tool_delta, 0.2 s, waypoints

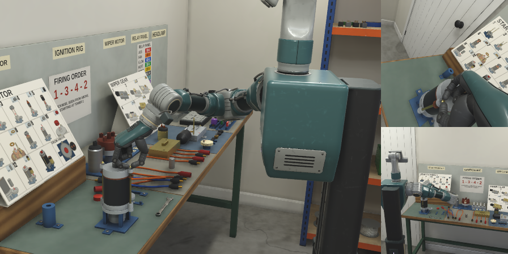R -156 480 1187, 0 100 0, -96 0 -26, 1, tips 18 34 107, 19 55 109, 7 45 63, -10 43 56, -22 42 51. Base. Camera 656, 1 28 96, 100 -4 0

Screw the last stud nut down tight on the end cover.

R500500500500500500503t500498500i500503500m500500500r500500500l500500500 B500500500
